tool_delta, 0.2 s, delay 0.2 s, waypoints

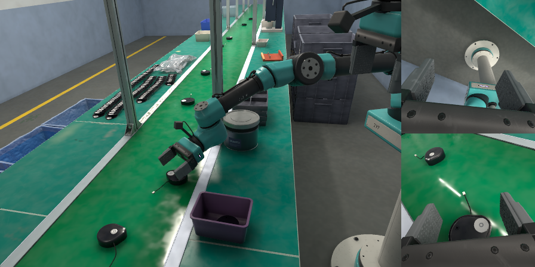R -124 533 780, -76 36 -55, -59 -1 81, 89. L 295 162 483, 0 100 0, -12 0 99, 94. Camera 591, -2 47 88, 100 5 0

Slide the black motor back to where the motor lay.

R483497489526491491500 L500500501
